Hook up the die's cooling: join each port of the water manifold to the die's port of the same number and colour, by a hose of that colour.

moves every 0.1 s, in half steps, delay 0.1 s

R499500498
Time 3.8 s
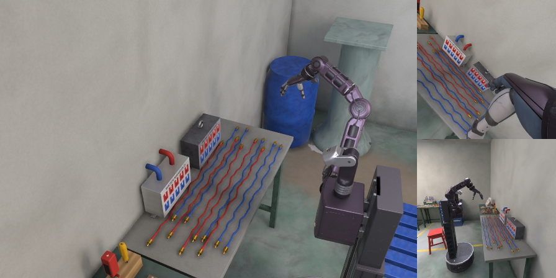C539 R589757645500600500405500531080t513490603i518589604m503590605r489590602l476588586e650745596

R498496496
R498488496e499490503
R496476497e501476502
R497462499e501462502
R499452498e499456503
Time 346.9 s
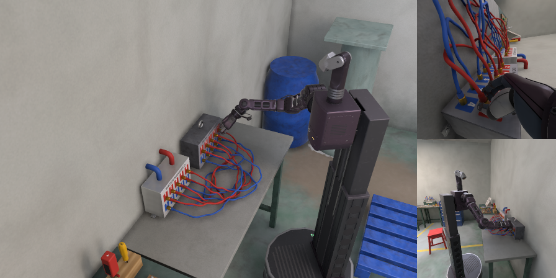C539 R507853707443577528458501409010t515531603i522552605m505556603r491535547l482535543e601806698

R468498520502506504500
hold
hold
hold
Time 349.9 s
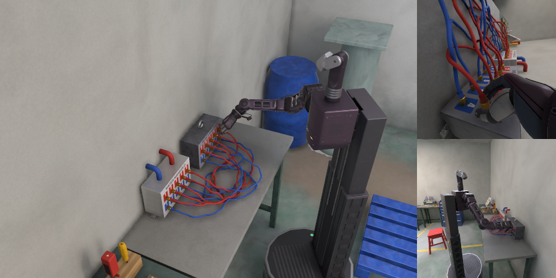C539 R508853707441577526462501408025t514520604i520558605m505558605r491534554l482533549e603806698

hold
Rt500504500i500496500m500496500
hold
Rt500504500i500496500m500496500
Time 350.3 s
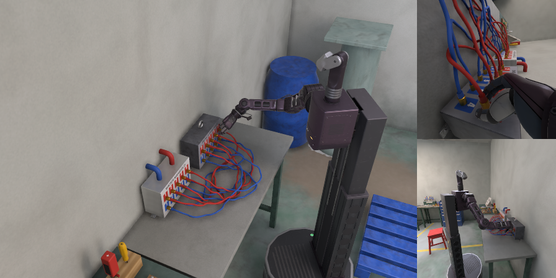C539 R508853707441577525462501407022t513522604i520556605m505557605r491534555l482533550e602806698

R500498497t499504500i500496500m500501500
Ri500501500m500501500
Rt500504500
Rt500504500
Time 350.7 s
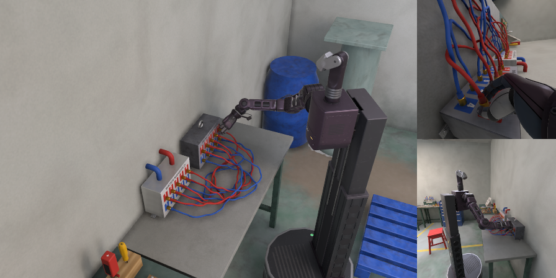C539 R508853707441577525462501407017t512526604i520555605m505557605r491534555l482533550e602806698

Rt500501500
Rt502519492i499490497m500490496r500500499l501500499
Rt505536479i497480492m499481491r500500497l501500498
Rt508544466i496474488m499475486
Rl501500498
Ri497474488r500500498l501500498
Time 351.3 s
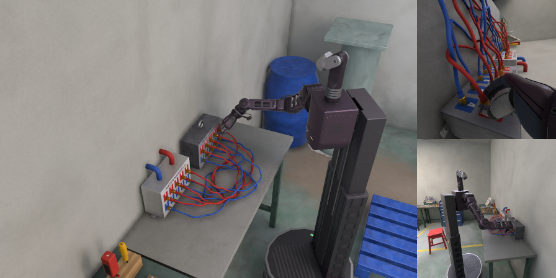C539 R508853707441577525462501407011t513531603i519554605m504555604r492534553l482533548e602806698

Ri495477488m500475486r500500498
Rr500500498l500500498
hold
Rt508541468i496476488r500500498l500500498
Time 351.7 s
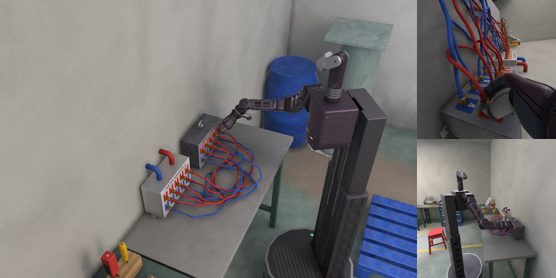C539 R508853707441577525462501407010t512532603i520553605m505556605r492534551l483533546e602806698

R499496499500502500500
R493498496500508500500
R486498498501514501500r500501498l500501499
R482496502
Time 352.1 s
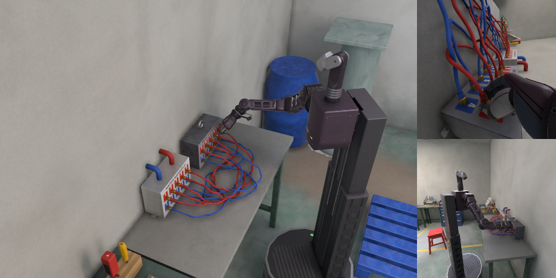C539 R508854707442577527460502409010t512532603i520553605m505556605r492534549l482533544e602806698

R479496508
R475496512
R474496517
R470496521500504503500
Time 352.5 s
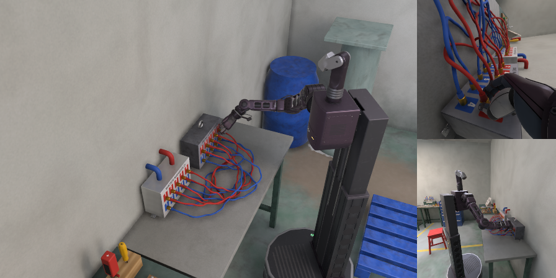C539 R507853707443577528458502409010t513532603i521553605m505556605r492534548l482534543e601807698

R470500521
R477498517
Rt503533472i498481490m497476489r500501499l500501500
Rt502532474
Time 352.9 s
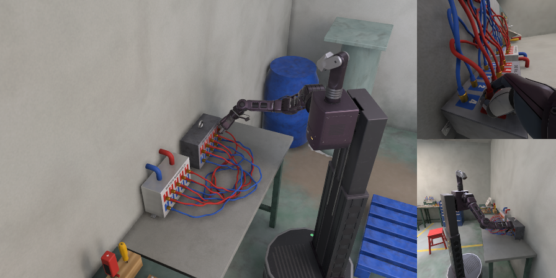C539 R505855708443577528458502409000t519542599i518547603m507554602r492535547l482534543e598807697

hold
Rt502532473r499501500
R486492509501504501500t500518489i499489496m498487496
R492504506503502500500t500499500i500499500m500499500r500499500
R496508504503500500500t500498500i500502500m500502500r501499500
R496508502t500497500i500504500m500504500
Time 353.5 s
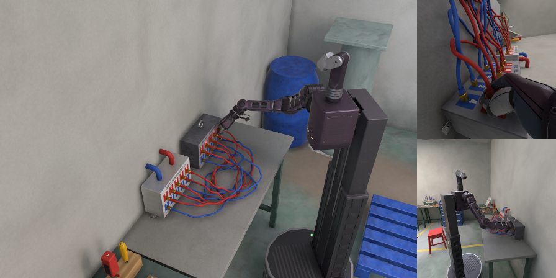C539 R505855709443577528458502409000t519540600i518548604m508555603r491535547l482535543e598807697

Rt498489501i500509500m500508501r500500501l500500501
Rt495482503i501507501m500510503r500499505l500500503
Rt495485504i501506502m497512504r500499504l500499503
Rm497511503l501498506
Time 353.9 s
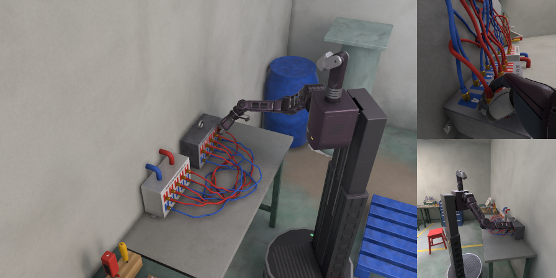C539 R505856709443577528459503409016t517529602i519555604m508559602r492534549l482535544e598807697

R494500500t498496501i501502500m496510503r500500502
Rm496510503l500500502
Rm496509503r500500502l500500501
Rm496509503
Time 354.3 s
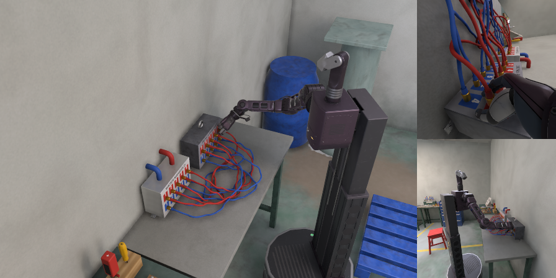C539 R506856709443577528459503409029t513520604i520559605m506564604r492534553l482533549e599807697

Rm496509503r500500502
hold
R490498499m497510503
R494496497500500500500
R498492496
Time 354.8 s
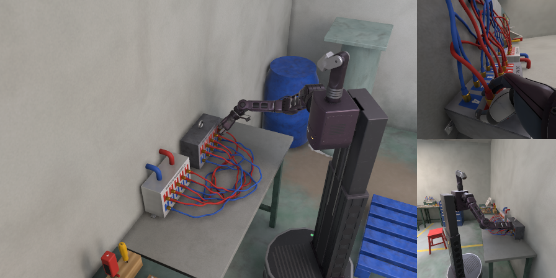C539 R506856709443577528459503409030t513520604i520559605m505565605r492534555l482533550e599807697

R503492494499500499500
R505492494497498500500
R510492493m499502500
R510492493m499499499
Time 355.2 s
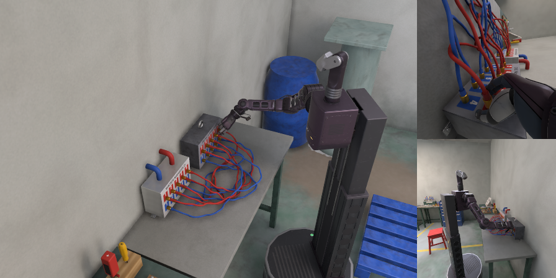C539 R507855708443578526460502408034t513520604i520559605m502573608r492534555l482533550e600806698

Rm501495498
R503498497m503493498
Rm503491499
Rm502491499
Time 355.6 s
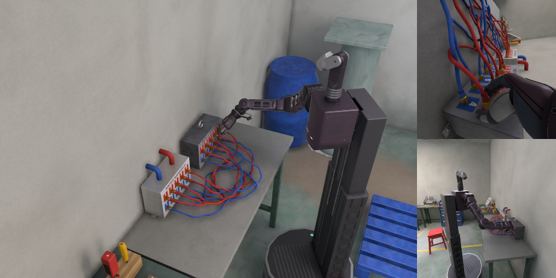C539 R508854708443578526461502408031t513519604i520559605m504567605r492534555l482533550e602806698

Rm500494500
R501496496499498499500m500497500
R501492493497498497500
R502490491496498496500
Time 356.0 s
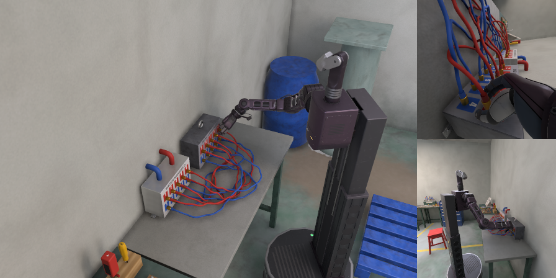C539 R508854707443578525461501408027t513519604i520559605m505560605r492534555l482533550e602806698

R501490490496500496500
hold
hold
hold
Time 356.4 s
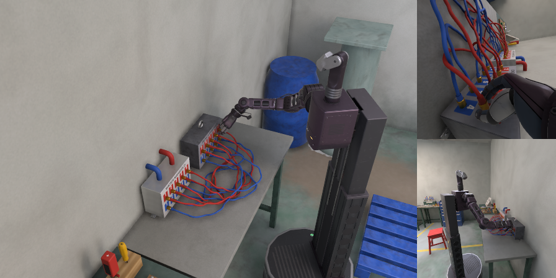C539 R508852706444580523461500408027t513519604i520559605m505560605r492534555l482533550e602805699

Rt500503500i500497500m500495500
hold
R501500499t500504501i500497501m500495500
Ri500497501m500495500
Rt500504500i500496500m500495500
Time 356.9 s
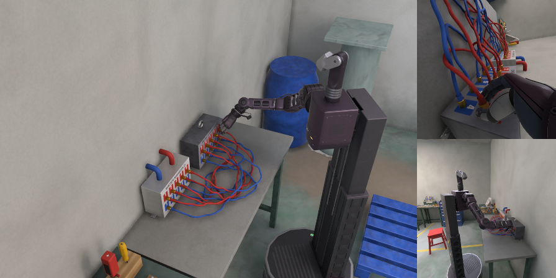C539 R508853706444580523461500408019t513523605i520556606m505554606r492534555l482533550e602805699

Rt500506500i500494500m500499500
Rt499506500i500494500
Rt500501499m500500499
Rt501509497i499496498m500493498l500500499
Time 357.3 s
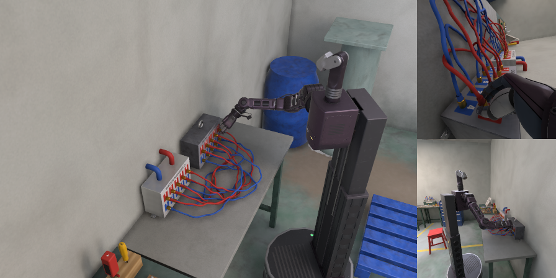C539 R508853706444580523461500408014t513526605i521551606m505554606r492534555l482533550e602805699

Rt502515495i498494497m499490496r500500498l500500498
Rt502516495i498493497l501500498
Rr500500497l501500498
Rt502517494i499493497m500490496l501500498
Rt502519493i499491497m500489496r499500498l500500498
Rt502521492m500488495r499500498l500500498
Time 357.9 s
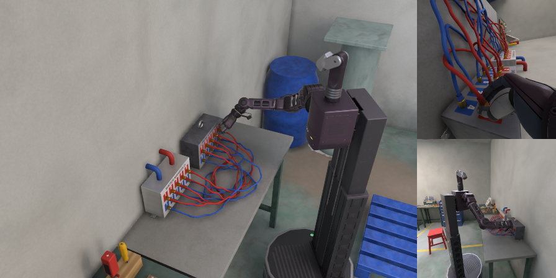C539 R508853706444580523461500408012t513527604i520551605m505553605r492534552l483533547e602805699

Ri498491497r500500498l500500498
Rr500500498
R499498499500500497500r500501498l500501498
R497498497497502494500
R496496499495506490500
R494494497494508489500
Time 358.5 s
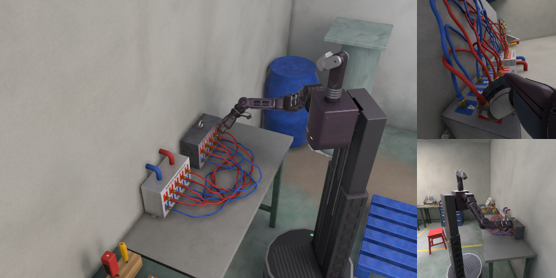C539 R508853706446581523461500408012t513527604i520551605m506553605r492534548l482534544e601805699

R494494497495508487500r500501499l500501499
hold
R496494499
hold
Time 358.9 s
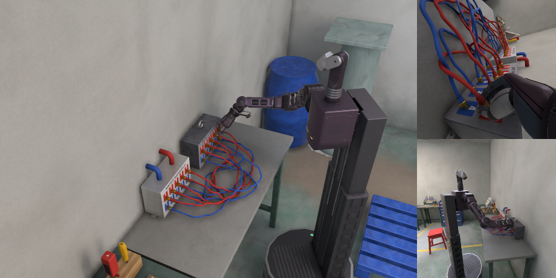C539 R508852706453585522457500410012t513527604i520551605m506553605r492535548l482535543e599803700

hold
hold
R496498499t505533483i497484493m499482491l500500501
R496500499t508545468i495476487m498475485
R496500502503502508500t508546465i495475486m496474484r500501500
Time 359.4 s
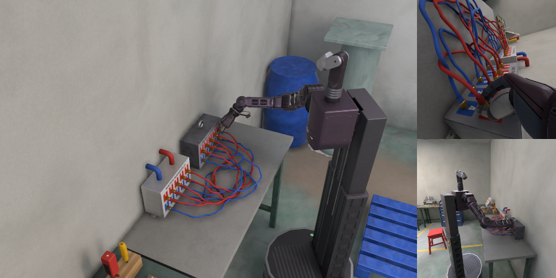C539 R508852706453585522457500410011t514527604i521550605m508552605r492535547l482535543e599803700

R497500503508502518500
R496500504512500525500i494475486l500500499
R492500506512500525500m497473484
R488498510508502518500
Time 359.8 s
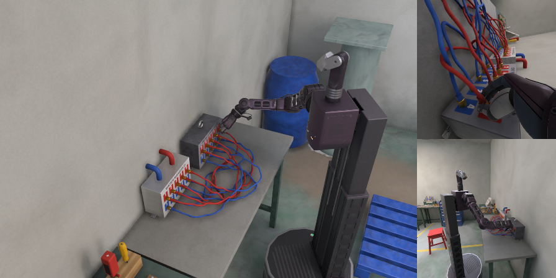C539 R508853706444578526458500409010t514529604i521550605m506553605r492536547l481535543e602806699

R482498516
R477498519
R473498524
R470498530
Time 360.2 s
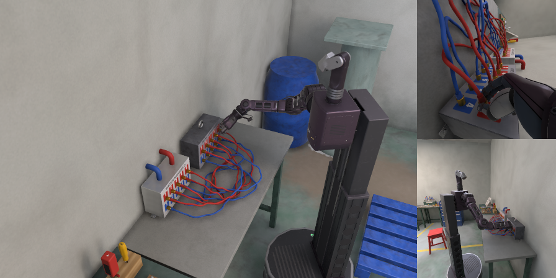C539 R508853707440575527458499409010t514530603i522551605m506553606r492536547l481535543e603807697

R467498533
R466498531503504503500
hold
hold
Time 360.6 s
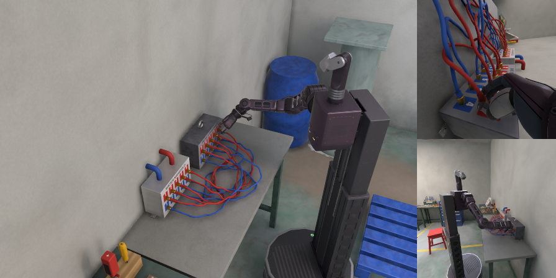C539 R508852707440576526459499409010t516531603i523553606m507555606r492536547l481535543e600807697

hold
R476500524
R481498518
R485496513
R491494510
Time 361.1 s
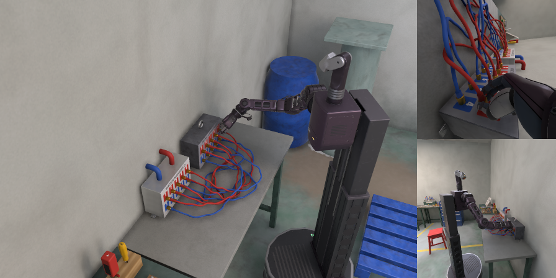C539 R508852707440576526459500409010t516532603i523553606m506555606r492536547l481535543e601807697

R491490510
R488488510
hold
hold
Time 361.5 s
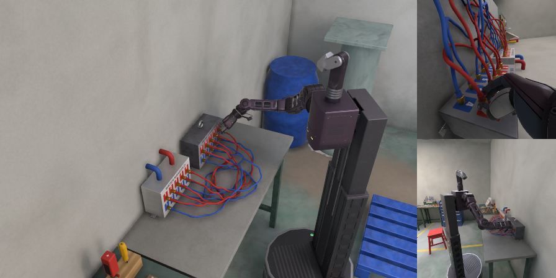C539 R508852707440576527459500409010t516532603i523553606m506555606r492536547l481535543e603807698

hold
R486490515
R482492519
R480492522
R477494525
